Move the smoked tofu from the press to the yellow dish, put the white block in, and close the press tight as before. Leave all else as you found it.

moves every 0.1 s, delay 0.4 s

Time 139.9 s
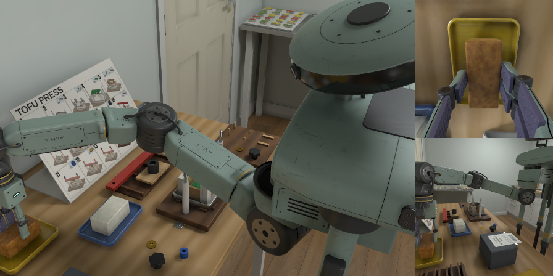C532 R387684433500600500411500545045e473628462

hold
hold
hold
hold
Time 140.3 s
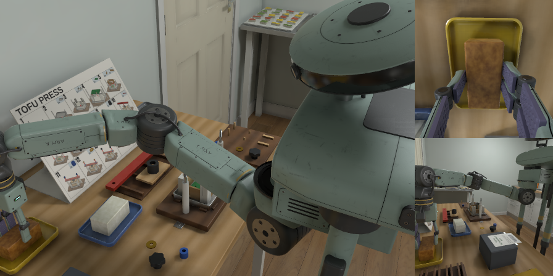C532 R388686433500600500411500545053e473630462

hold
R500491500
R499482501500499500504
R498474504500498500500
R497473507500497500500
R496475507500497500500
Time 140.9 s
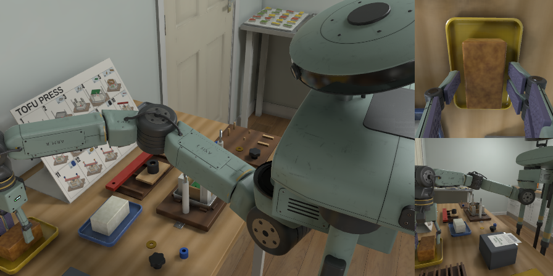C532 R388686433500600500411500545066e473630462

R497482505500497500500
R498491503
R499497502
hold
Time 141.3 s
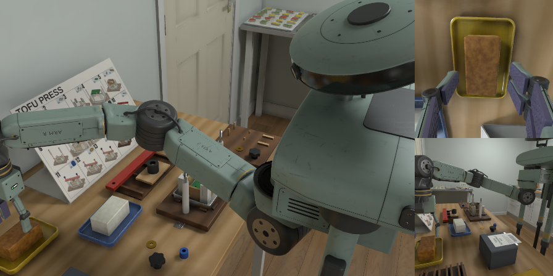C532 R387676435500600500409500542070e473626460

hold
B499499500
B496496500
B490489500
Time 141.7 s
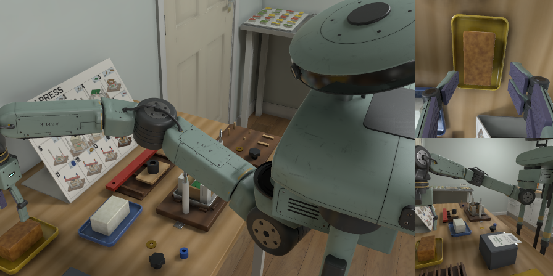C532 R386672437500600500408500540070e473624459

B482481500
B474473500
B468467500
B464462500
B463460500
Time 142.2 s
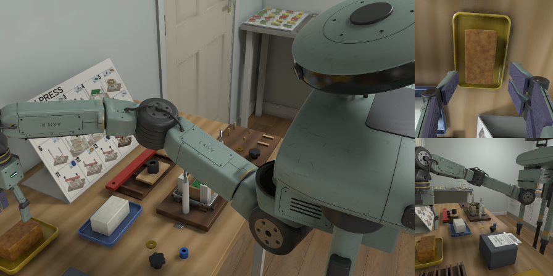C532 R388672437500600500408500540070e475624460

B462459501
B463461501
B466465500
B471469500
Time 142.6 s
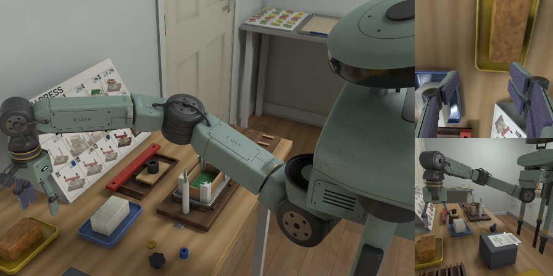C532 R405672443500600500408500540070e491624465

B476474500
B483482500
B491491500
hold
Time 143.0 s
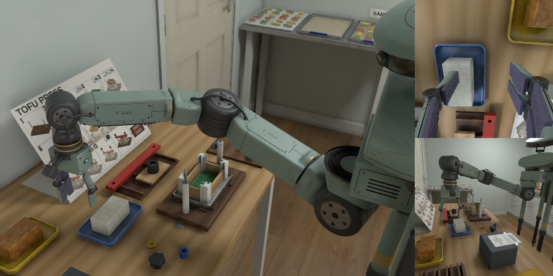C532 R426671450500600500408500540070e512624473

hold
hold
hold
hold
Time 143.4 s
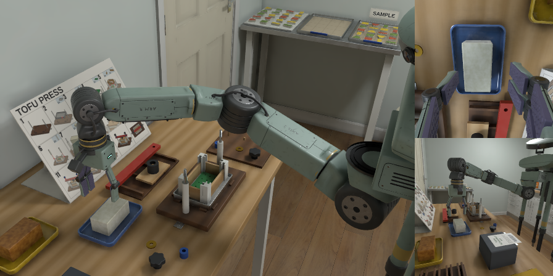C532 R437671454500600500408500540070e523624477

hold
R504508502
R509515503
R510518504
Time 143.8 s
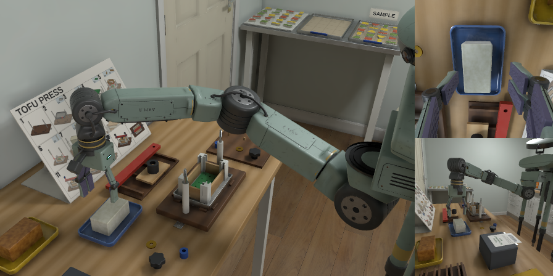C532 R436672454500600500408500540070e523624476

R507515503
hold
R501503501
hold
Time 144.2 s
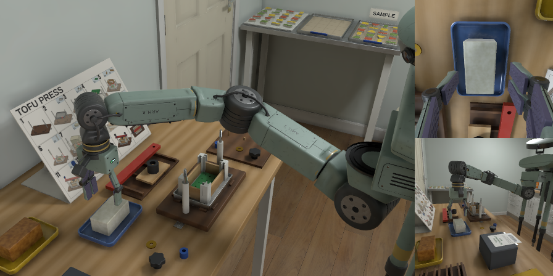C532 R438676455500600500408500540070e524625479

hold
hold
hold
R499500499
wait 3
R500507500500501500500
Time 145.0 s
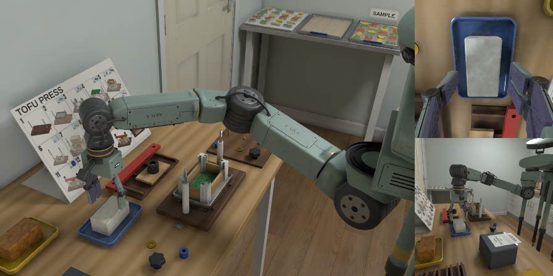C532 R440679456500600500408500540070e526626482

R501513500
R501515500
R501513500
R500509499
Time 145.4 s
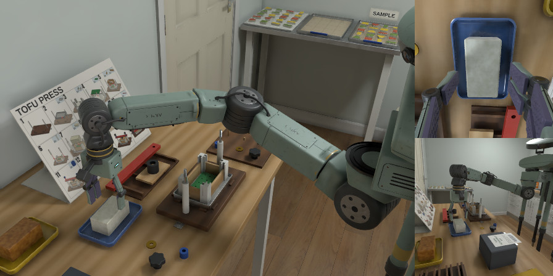C532 R440679455500600500408500540070e526627481

R500506500
hold
hold
hold
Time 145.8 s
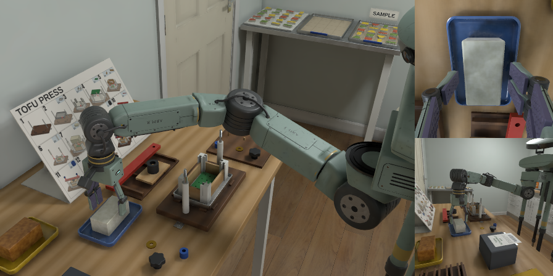C532 R440684455500600500409500541070e526629482

R500500499500500500474
hold
hold
hold
hold
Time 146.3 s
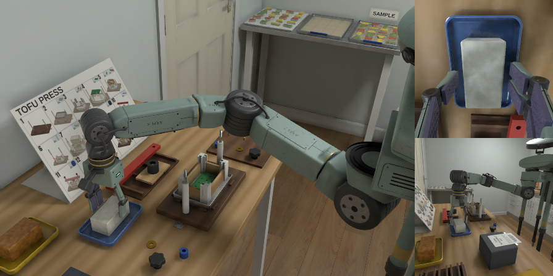C532 R440686455500600500409500541070e526630483

hold
hold
hold
hold
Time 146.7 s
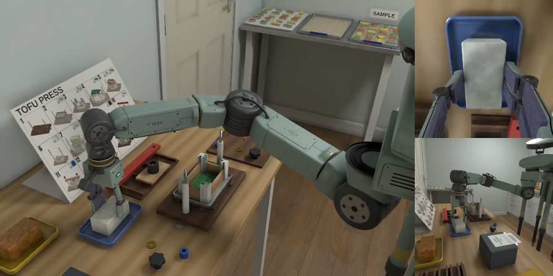C532 R440686455500600500409500541053e526630483

hold
R502490502
R506479504
R515467508
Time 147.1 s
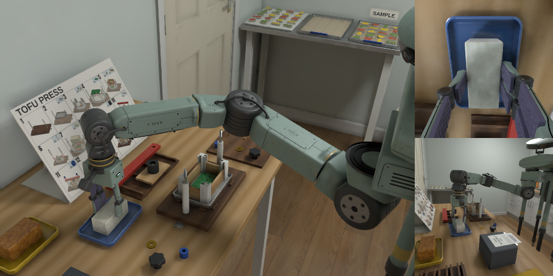C532 R440685455500600500409500541045e526630483

R525462511500501500500
R531459516
R535460517500501500500
R537460519
R539462519500501499500
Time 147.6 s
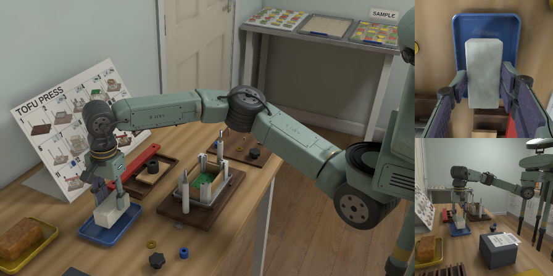C532 R443679456500600500409500541045e528626484

R541463521
R542466521500501499500
R543468522
R544471522500501500500
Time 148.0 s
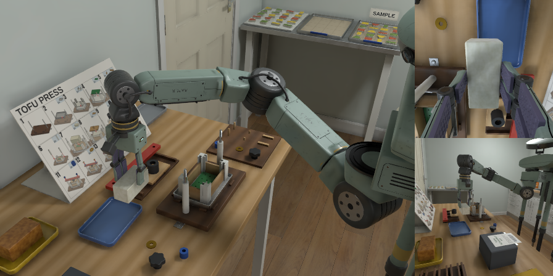C532 R456662463499600500409499542045e541617492

R547478524
R548486524500501499500
R545499523
R539513520499501499500
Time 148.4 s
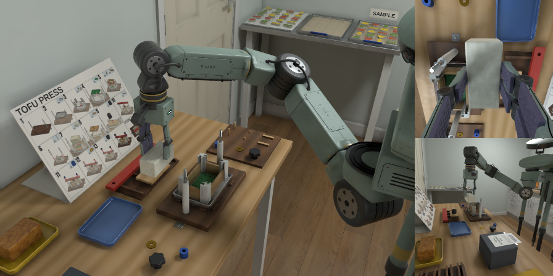C532 R474648471500600500410499543045e557610498

R529529515
R519539510500501499500
R510538505
R504530501
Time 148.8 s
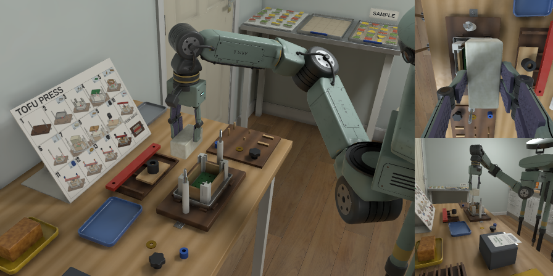C532 R493643481499600501410499544045e576608503

R501519500
R500513500
R500509500
R500506500
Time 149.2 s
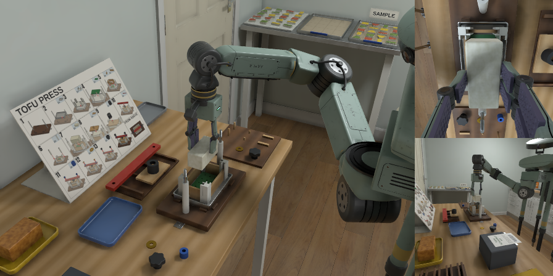C532 R501657485500600500411500545045e586616508

hold
R500500500
hold
hold
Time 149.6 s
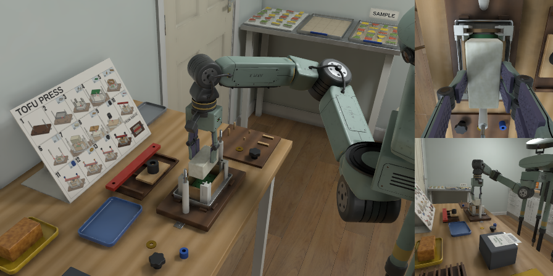C532 R502664485500600500411500545045e587619510

R500505500
R501511500
R501514500
R500514500
R500514500
R500514500500501500500
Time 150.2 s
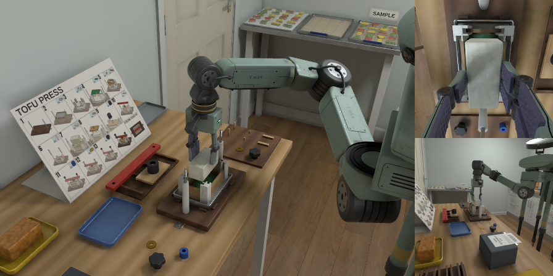C532 R502665485500600500411500545045e587620510

R500513500
R500512499
R500509500
R500506500500500500521
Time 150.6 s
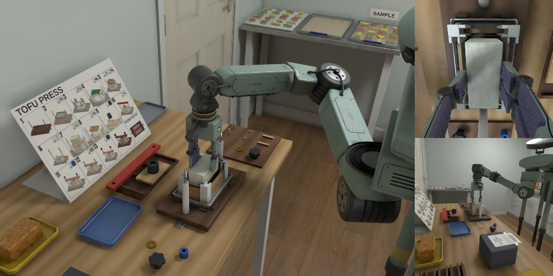C532 R502671485500600500411500545045e587623511

R500502500
hold
hold
hold
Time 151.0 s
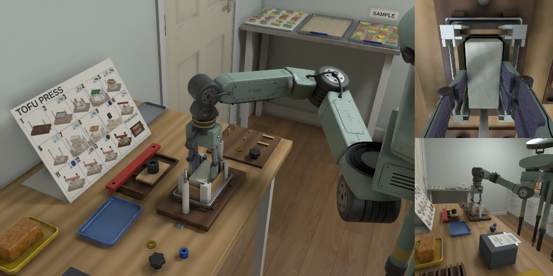C532 R502677485500600500411500546045e587625512

hold
hold
hold
R500492500
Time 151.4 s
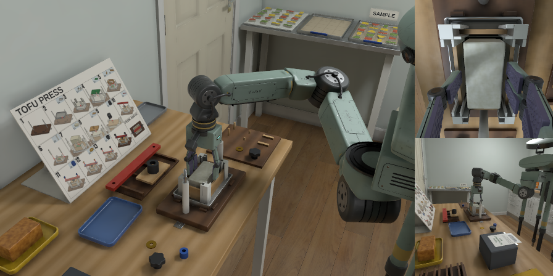C532 R502677485500600500411500546065e587625512

R499483501500500500505
R492478504
R484479508
R471484514
R462491519
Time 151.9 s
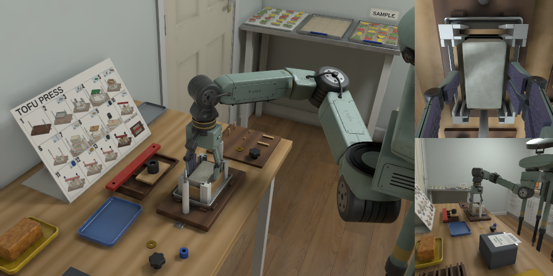C532 R502676485500600500411500546066e587625511

R455498522
R454505522
R455510522
R456514522
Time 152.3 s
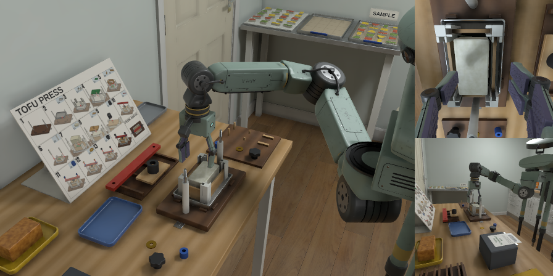C532 R496668488500600500411500546071e582622510

R461518519
R468521515
R479521511
R489517506
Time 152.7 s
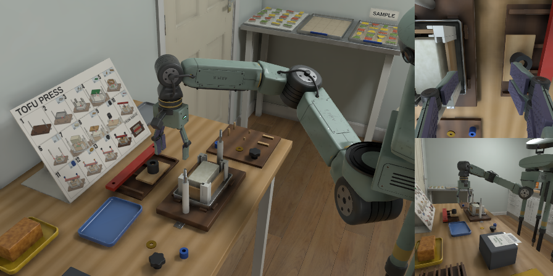C532 R477669497501600499411501546071e565623507

R496510503
hold
R500501500
hold
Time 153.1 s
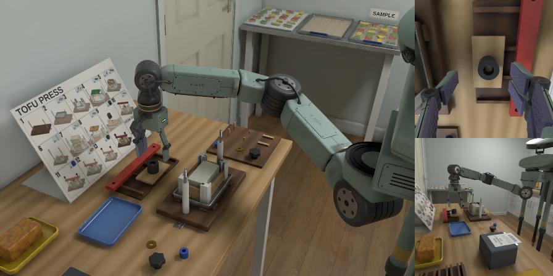C532 R464676504501600499411501546071e553628503

hold
hold
R501510500
R501520500
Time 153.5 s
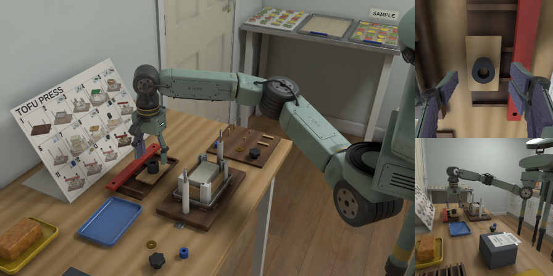C532 R463679505500600500411500546071e552629503

R500527500
R500525500
R500518500500500501500
R500510500
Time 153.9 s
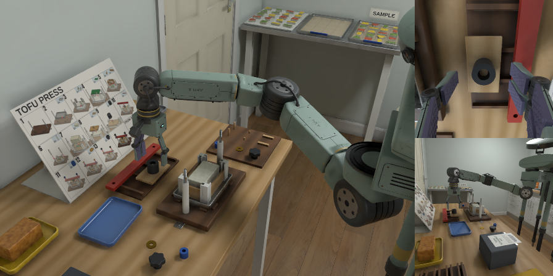C532 R463681505500600500411500546071e553630504

R500503500
hold
hold
R500500500500500500476
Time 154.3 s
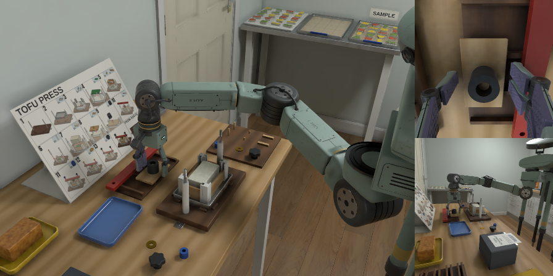C532 R463690505500600500411500546071e553635505

hold
hold
hold
hold
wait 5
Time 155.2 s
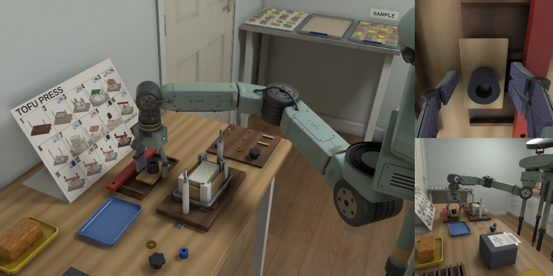C532 R463691505500600500411500546071e554635505

hold
hold
hold
hold
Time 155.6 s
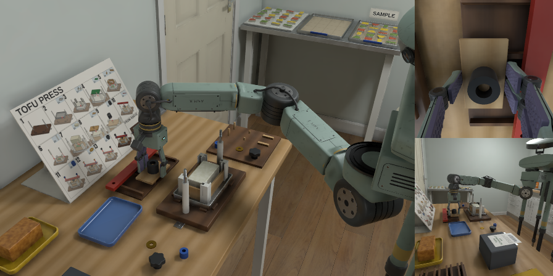C532 R463691505500600500411500546058e554635505

R501491500
R502480499
R506467497
R513460494
R523461489
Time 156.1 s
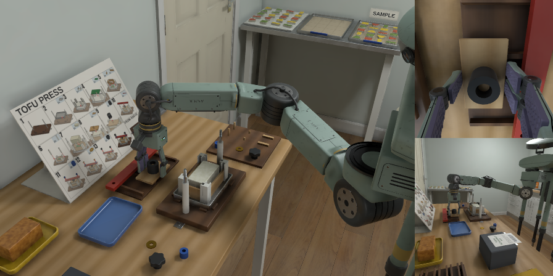C532 R463691505500600500411500546058e554635505

R532466485
R539474481
R543480479
R545488478
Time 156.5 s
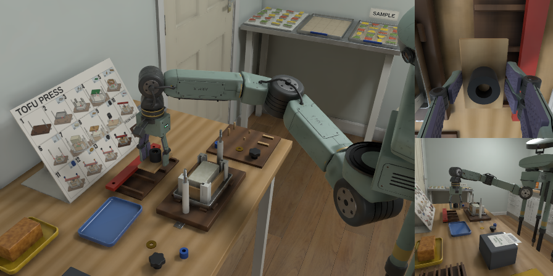C532 R467677503499600501411499546058e556629505

R545494478
R543500479
R537505483
R526510487
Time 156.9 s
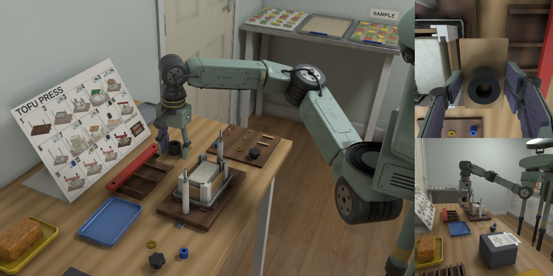C532 R483667495499600501411498546058e570622508

R516513492
R506512497
R502510499
R500508500
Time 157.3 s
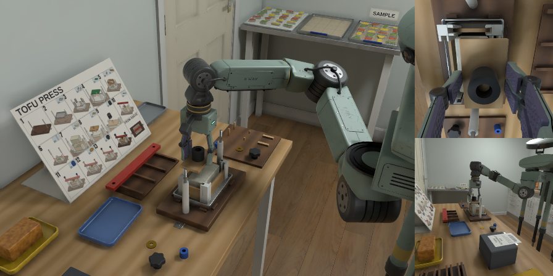C532 R499667487499600501411499546058e585620510

R500506500
hold
hold
hold
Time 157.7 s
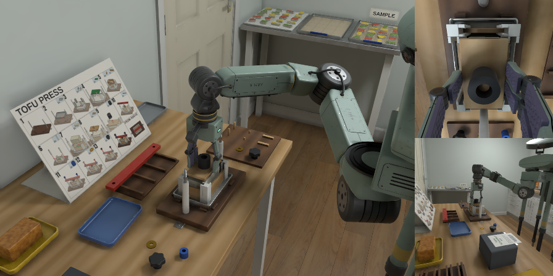C532 R502672485500600500411500546058e588623511

R500502500500499500500
R500504500
R500505500
R500503500500500500510
hold
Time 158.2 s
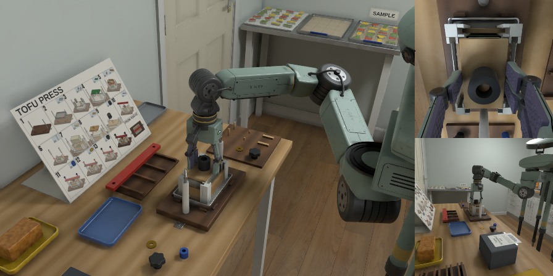C532 R502673485500600500411500546058e588623511

hold
hold
hold
hold
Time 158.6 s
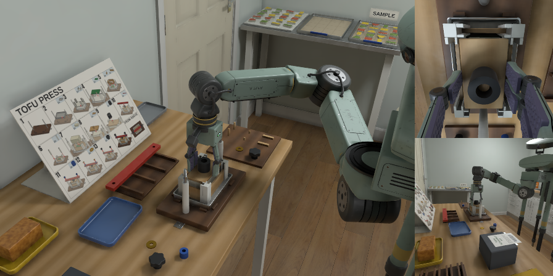C532 R502675485500600500411500545058e588624511

R500492500
R500483500
R500476500
R499476500
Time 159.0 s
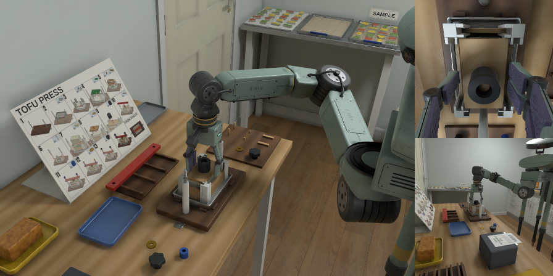C532 R502674485500600500411500545068e588624511

R495477502
R490479505500500500480
R479486511
R468493516
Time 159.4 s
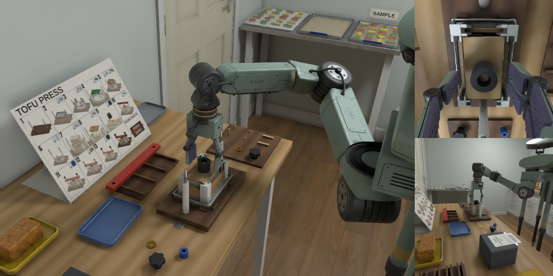C532 R502669485499600500411499545068e588621510

R459501520
R455507522500500500500
R453512523
R454516522
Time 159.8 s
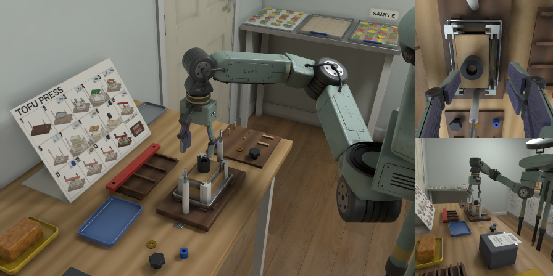C532 R496660489500600500411500545062e584618509

R454519522
R455521522
R456523522
R457526521
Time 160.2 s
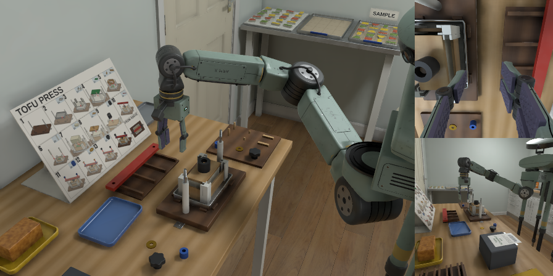C532 R478663498500600499411501545048e568620506

R463528518
R470528515
R480525511
R489519505
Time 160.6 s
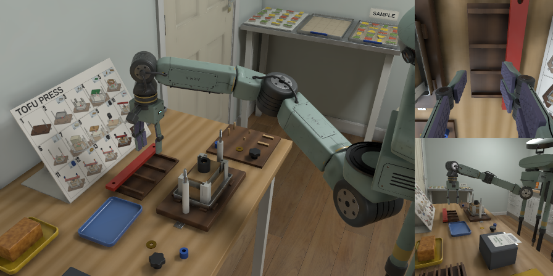C532 R460671507501600499411501545048e550625501

R496511502
R499504501
hold
hold
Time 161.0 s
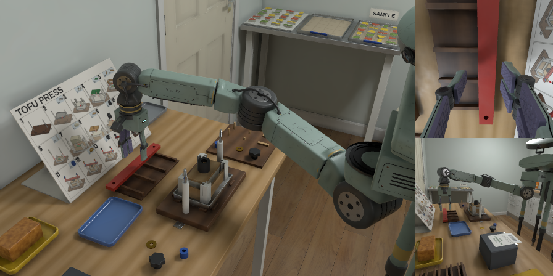C532 R449682512500600499411501545048e537632494

R500507500
R499513500
R499515500
R500512500
R501508500
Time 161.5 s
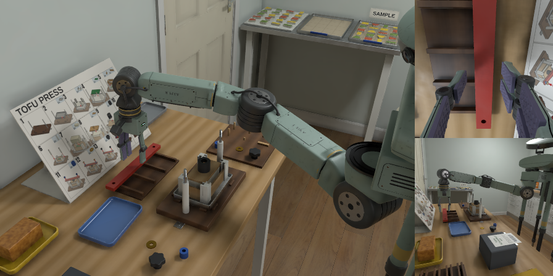C532 R448683512500600500411500545048e536633494

R500505500
hold
hold
R500500500500500500470
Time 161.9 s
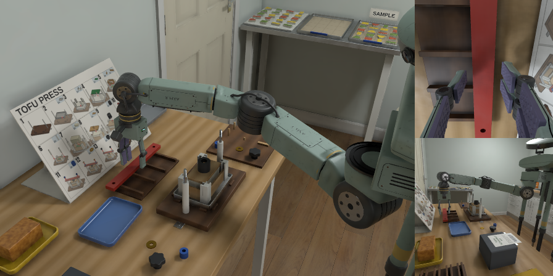C532 R448689512500600500411500545048e537636495

hold
hold
hold
hold
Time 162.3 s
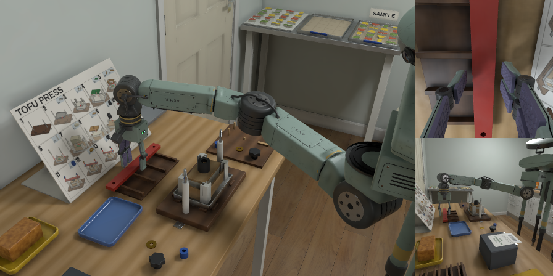C532 R448690512500600500411500545048e537637495

hold
hold
hold
hold
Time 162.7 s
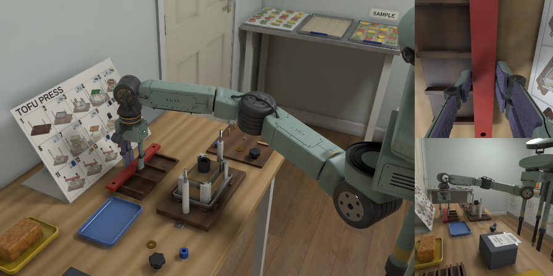C532 R448690512500600500411500545030e537637495

hold
R502490499
R506480497
R516470492
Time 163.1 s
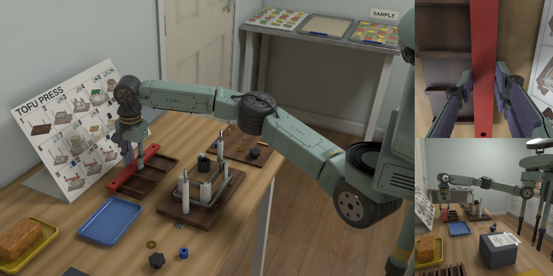C532 R448690512500600500411500545030e537637495

R526466487
R535463484
R539462481
R542463480
R543464479
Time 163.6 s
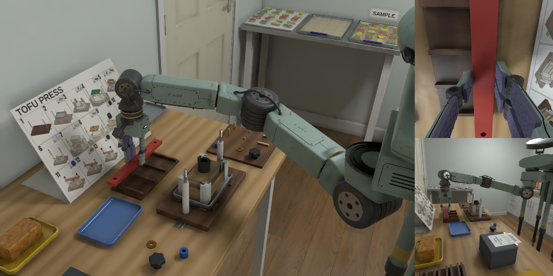C532 R451684511499600500411499545029e540633497

R544466479
R544468479
R546469478
R546470477
